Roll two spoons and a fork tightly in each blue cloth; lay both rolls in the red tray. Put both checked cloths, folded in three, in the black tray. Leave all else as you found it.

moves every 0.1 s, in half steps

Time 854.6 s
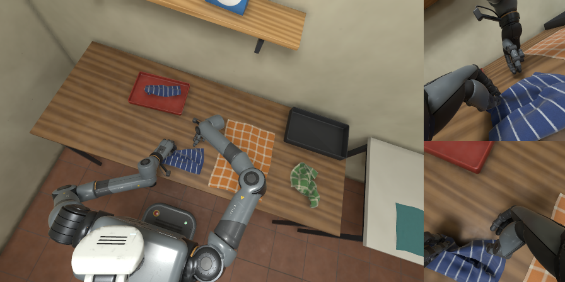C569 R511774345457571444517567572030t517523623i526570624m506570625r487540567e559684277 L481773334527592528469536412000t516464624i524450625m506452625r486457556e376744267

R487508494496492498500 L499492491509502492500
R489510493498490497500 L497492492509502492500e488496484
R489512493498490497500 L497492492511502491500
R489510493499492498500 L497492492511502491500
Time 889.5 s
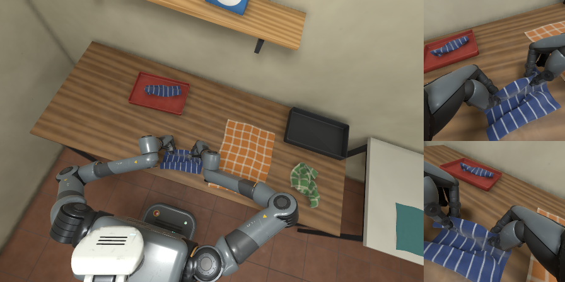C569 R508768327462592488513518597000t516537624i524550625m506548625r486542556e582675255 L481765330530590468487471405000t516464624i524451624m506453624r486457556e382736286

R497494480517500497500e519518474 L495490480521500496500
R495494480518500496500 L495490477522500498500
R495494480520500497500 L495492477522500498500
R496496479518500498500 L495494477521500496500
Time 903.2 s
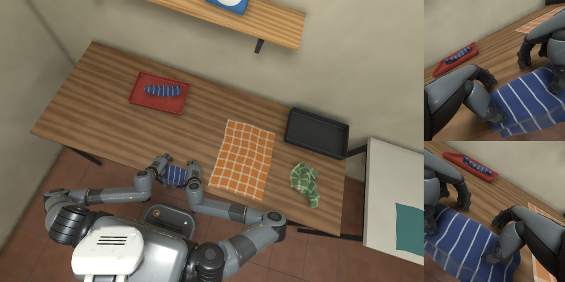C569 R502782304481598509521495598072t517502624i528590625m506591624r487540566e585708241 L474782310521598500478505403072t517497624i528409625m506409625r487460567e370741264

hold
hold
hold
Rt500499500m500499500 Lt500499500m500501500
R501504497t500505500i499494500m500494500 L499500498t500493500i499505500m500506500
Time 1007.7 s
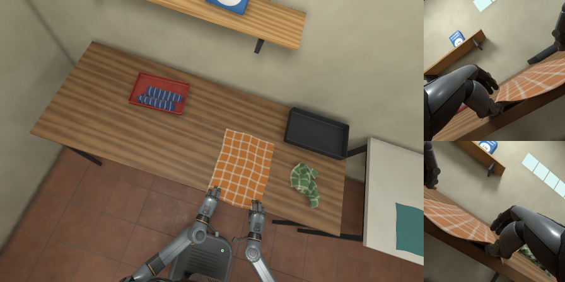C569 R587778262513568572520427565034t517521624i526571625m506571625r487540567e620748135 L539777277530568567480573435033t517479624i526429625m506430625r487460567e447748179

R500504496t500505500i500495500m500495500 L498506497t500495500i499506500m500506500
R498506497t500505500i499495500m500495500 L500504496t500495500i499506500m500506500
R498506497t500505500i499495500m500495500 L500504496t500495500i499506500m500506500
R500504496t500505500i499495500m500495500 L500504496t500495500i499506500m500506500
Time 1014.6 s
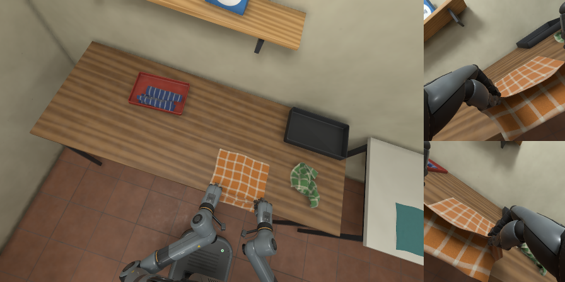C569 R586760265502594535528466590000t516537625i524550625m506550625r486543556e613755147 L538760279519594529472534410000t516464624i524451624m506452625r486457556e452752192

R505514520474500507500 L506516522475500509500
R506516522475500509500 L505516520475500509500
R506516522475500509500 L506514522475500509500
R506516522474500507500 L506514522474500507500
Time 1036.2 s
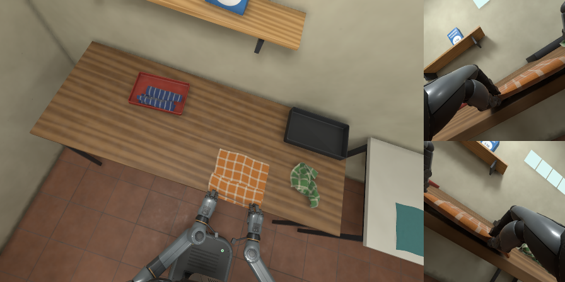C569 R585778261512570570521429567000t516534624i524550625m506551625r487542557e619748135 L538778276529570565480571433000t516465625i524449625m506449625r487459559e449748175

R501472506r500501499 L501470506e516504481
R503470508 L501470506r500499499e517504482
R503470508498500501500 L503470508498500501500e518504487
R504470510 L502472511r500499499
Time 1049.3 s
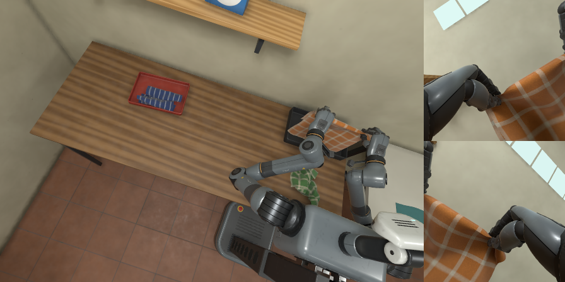C569 R694695337521564574524423559000t516534624i524550625m506551625r486543556e714748237 L649695357537564567476577441000t516465625i524449625m506449625r486457556e565748292

R509502504 L509502504
R521504511500498500500 L519504507500498500500
R532508518498496501500 L531508512498496501500
R540510522498494501500 L540512515498494501500
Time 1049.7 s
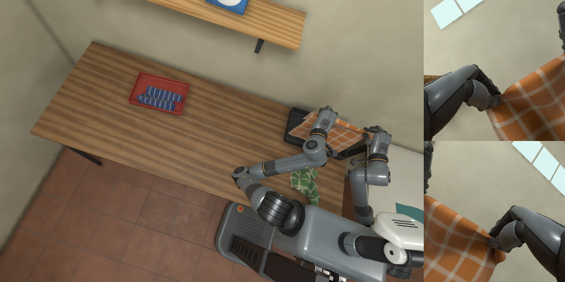C569 R699696340519565574524424560000t516534624i524550625m506551625r486543556e716748235 L653696358536565567476576440000t516465625i524449625m506449625r486457556e568748293

R543510523498494501500 L543512516498494501500
R543510523498496501500 L543512516498494501500
R543510523498496501500 L541510517497494499500
R544510525497496499500 L541510517497496499500
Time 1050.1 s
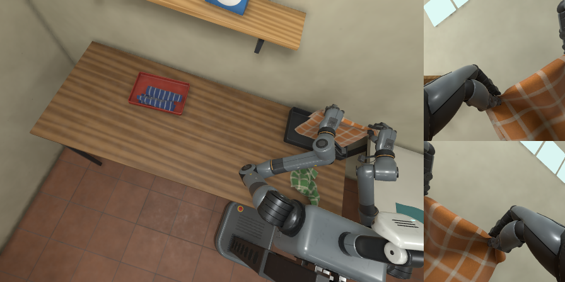C569 R708699345516566573522425563000t516534624i524550625m506551625r486543556e719746233 L662699362533566568479575437000t516465625i524449625m506449626r486457556e577747296

R542510526499496498500 L540512520498496501500
R538510528500494500500 L536514525497496502500
R533514531497496502500 L528514530496496500500
R528514537495498503500 L520514537496498500500e513488518
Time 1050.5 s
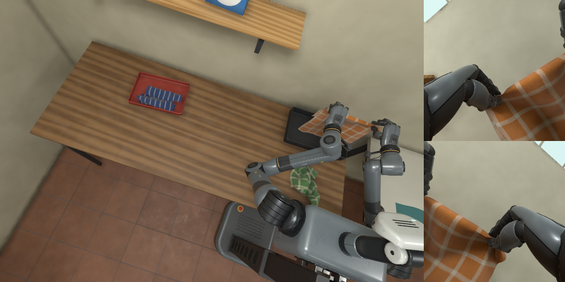C569 R715701351514567573520426564000t516534624i524550625m506551625r486543556e723744233 L669702367530568567480573435000t516465625i524449625m506449626r486457556e584745299

R517514543494500501500 L514514541494500501500
R512514546494500501500e508484528 L510514543494500501500
R510516546494500501500 L510516543494500501500
R513518544494500501500 L512516542494500501500
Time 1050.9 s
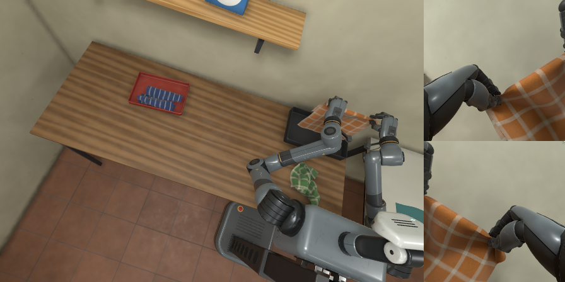C569 R719705361512571569521430568000t516534624i524550625m506551625r486543556e724741239 L672706377529571564479570431000t516465625i524449625m506449626r486457556e586743302

R512520542494500501500 L512518538494500501500
R511522540494500501500 L510522536494500501500
R509522534494500501500 L507522531494500501500
R507522526494500501500 L506522525494502501500
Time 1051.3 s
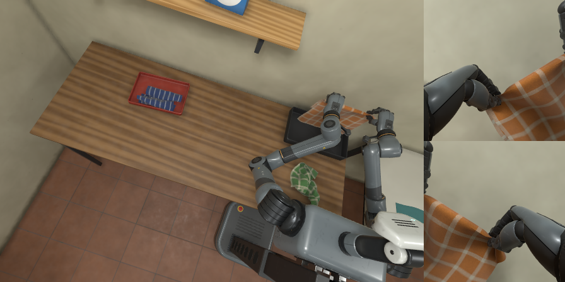C569 R721710369512574566522433571000t516534624i524550625m506551625r486543556e724738245 L674710384528575561478566428000t516465625i524449625m506449626r486457556e588741304

R503518517495500503500 L505516516497502502500
R502512511497500502500 L504510510497500502500
R502504503 L500504504
hold
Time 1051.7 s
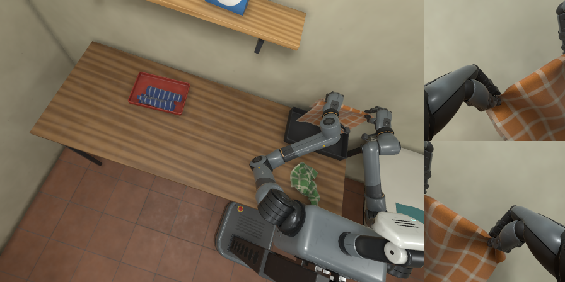C569 R722713372510576564523436573000t516534624i524550625m506551625r486543556e723738247 L675713386527576558477564427000t516465625i524449625m506449626r486457556e589740305

hold
L499500498
R500500500
hold
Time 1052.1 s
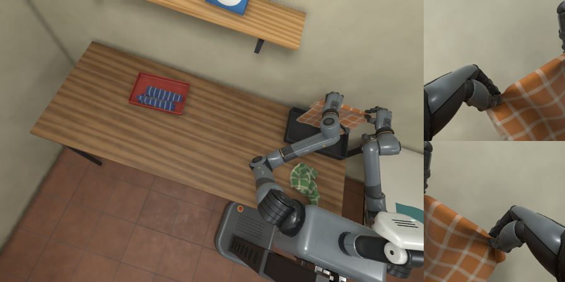C569 R722713371511576564523436573000t516534624i524550625m506551625r486543556e723738247 L675713386527576558477564427000t516465625i524449625m506449626r486457556e589740305

hold
hold
hold
hold
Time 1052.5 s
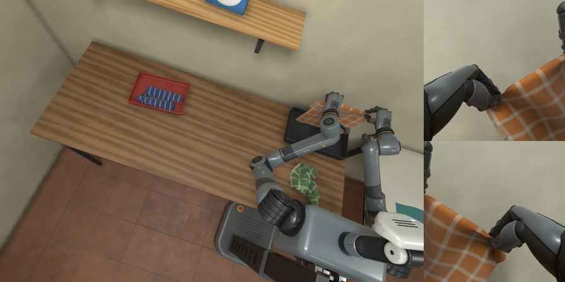C569 R722713372511576564523435573000t516534624i524550625m506551625r486543556e723738247 L675713386527576558477564427000t516465625i524449625m506449626r486457556e589740305

hold
R498500501 L500500500
R497506502 L498506504
R493514504 L494514506
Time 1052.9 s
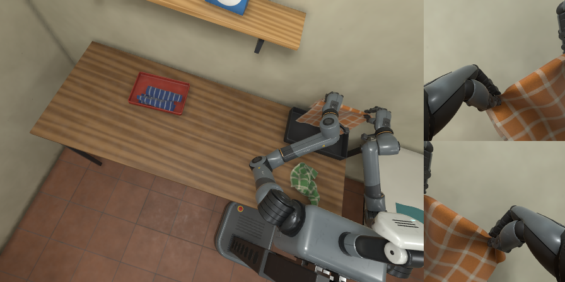C569 R722713372511576564522435573000t516534624i524550625m506551625r486543556e723738247 L675713386527576558477564427000t516465625i524449625m506449626r486457556e588740305

R493524500498500501500 L491524501498500501500
R490530492497500502500 L490530492496500500500
R491532482494500501500 L491532482496500500500
R492528476494500501500 L493528474494500501500
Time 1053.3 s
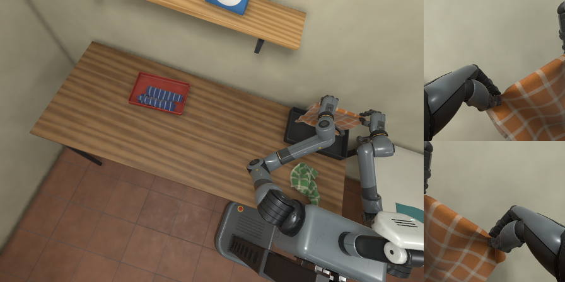C569 R720720370510578562523438575000t516534624i524550625m506551625r486543556e722740244 L673720384527578556477562425000t516465625i524449625m506449625r486457556e586743302

R495528473492500503500 L494526471492500503500e488510489
R493526474490500504500 L495526473490500504500
R493526474489500502500 L491528475490500504500
R491526475491500501500 L491526475490500504500
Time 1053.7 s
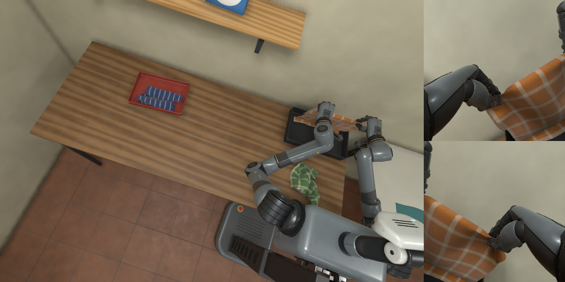C569 R718726364508582556524443579000t516534624i524550625m506551625r486543556e722742240 L671726378525582551476556421000t516465625i524449625m506449625r486457556e584745299

R493528474492500503500 L493526474492500503500
R492526472490500504500 L495526473492500503500
R493526474490500504500e506502480 L493526474490500504500
R493526474490500504500 L493526474490500504500
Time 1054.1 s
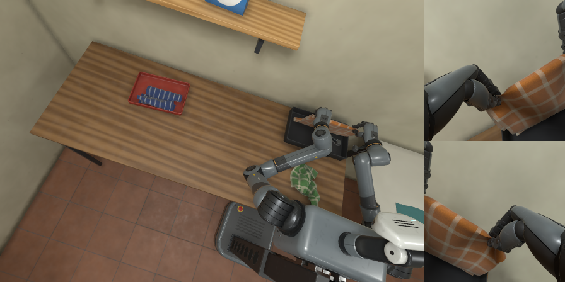C569 R717732358507586551526449582000t516534624i524550625m506551625r486543556e722744235 L669732372523586546474551418000t516465625i524449625m506449625r486457556e582748295

R493528474489500502500 L493526474490500504500
R491526475489500502500 L493526474488500503500
R493526474489500505500 L491526475488500503500
R493526474489500505500 L491528475489500505500
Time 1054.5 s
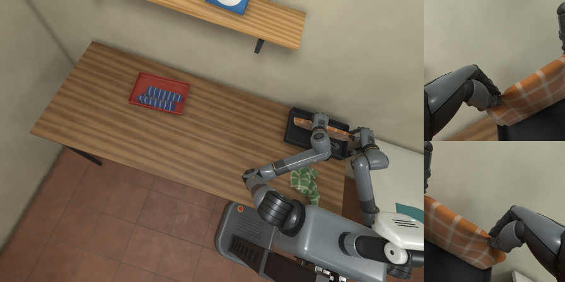C569 R715738352504590544527457586000t516534624i524550625m506551625r486543556e722745231 L668738366521590539473543414000t516465625i524449625m506449625r486457556e581750292

R494526475488500503500 L494528475489500505500
R492528476488500503500 L494528475488500503500
R492528476488500503500 L493526474488500503500
R494528475488500503500 L491526475490500504500
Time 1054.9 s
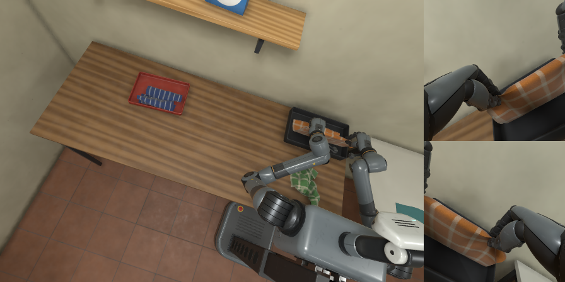C569 R713744346502593536528465589000t516534624i524550625m506551625r486543556e722746228 L666744361519593531472535411000t516465625i524449625m506449625r486457556e581752288

R494524478490500504500 L494524478490500504500
R493518481492500503500 L496520482492500503500
R496514486494500501500 L497514488494500501500
R499510491496500500500 L497510492494500501500
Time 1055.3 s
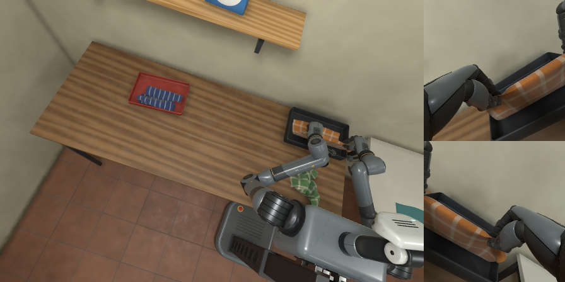C569 R712748342501595531528470591000t516534624i524550625m506551625r486543556e722747225 L665748357517595526472530409000t516465625i524449625m506449625r486457556e580753285

R500504496 L500504496
hold
R500500500
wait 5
R498504497498500501500 L498506497498500501500
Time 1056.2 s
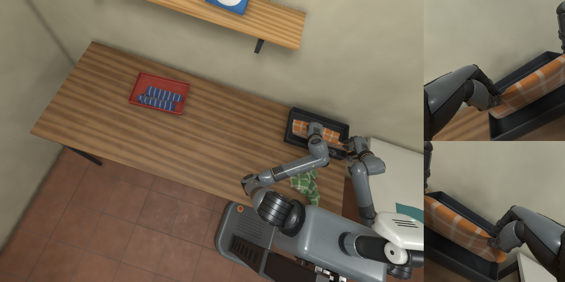C569 R712749342501595531528471591000t516534624i524550625m506551625r486543556e722747224 L665748357517595525472529408000t516465625i524449625m506449625r486457556e580753285

R496512490495500503500 L496512490497500502500
R496520486490500504500 L496520486492500503500e493502497
R496524486488500503500 L496524486488500503500
R498526497484500505500 L500526496484500505500
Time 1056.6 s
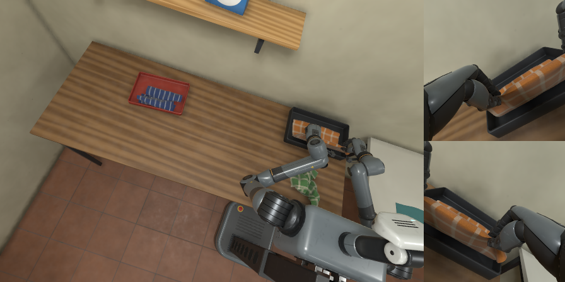C569 R711752339499597525529477593000t516534624i524550625m506551625r486543556e722747224 L664752354515597520471523407000t516465625i524449625m506449625r486457556e579753285

R502526511483500506500 L504526510482500504500e508490524
R508522524482500504500 L508522524482500504500e502480541
R508518532482500504500 L508518532483500506500e509478541
R509512534486500504500 L509512534486502504500
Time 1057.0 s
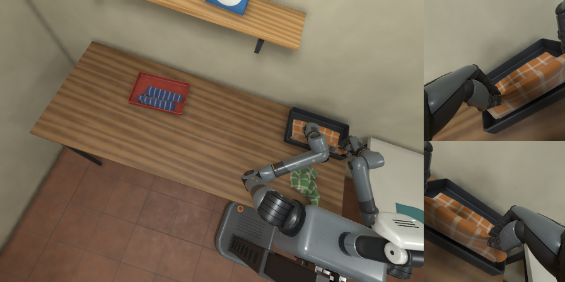C569 R712757343495599512530491595000t516534624i524550625m506551625r486543556e722745231 L665757358511599507471510405000t516465625i524449625m506449625r486457556e581750291

R510510531489500505500 L508510532488500503500
R510510531489500505500 L510508531488500503500
R509510534488500503500 L511508533489500505500
R508510535488500503500 L509510534489500505500
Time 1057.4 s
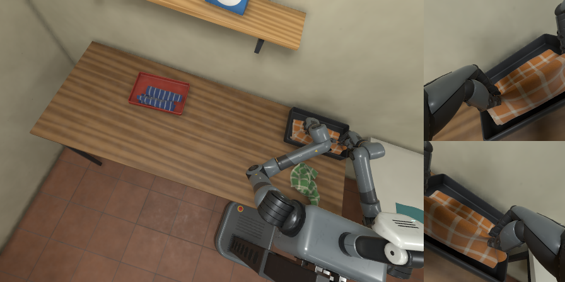C569 R714760350492600502530500595000t516534624i524550625m506551625r486543556e722741241 L668760364508600497470500404000t516465625i524449625m506449625r486457556e587747297

R509510534489500505500 L509512534488500503500e513476532
R510514531490500504500 L508514532489500502500e507476534
R509516530489500502500 L507516531490500504500e506476532
R506518529489500502500 L508518528490500504500e510478524
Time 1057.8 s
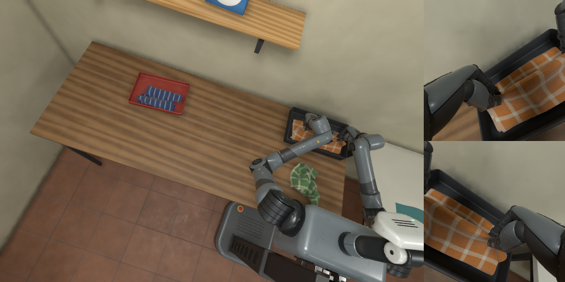C569 R716763357489599494529509595000t516534624i524550625m506551625r486543556e722737250 L669763371505599489471491405000t516465625i524449625m506449626r486457556e589741303

R506518529492500503500 L508520528492500503500e514480519
R508520528492500503500 L508520528491500501500
R509522525492500503500 L510520527491500501500
R507522526492500503500 L509522525492500503500
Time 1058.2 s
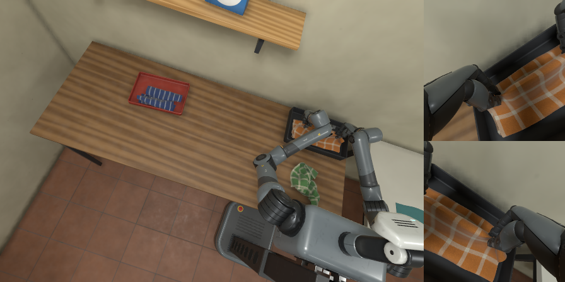C569 R718767363487598487529517594000t516534624i524550625m506551625r486543556e720733257 L671767377504598482471483406000t516465625i524449625m506449626r486457556e593737307

R506524525492500503500 L508524524492500503500
R505526523494500501500 L506526522494500501500e511478517
R505526520496500500500 L505528520496500500500e503476520
R503524517497500502500 L503524517497500502500e505480516
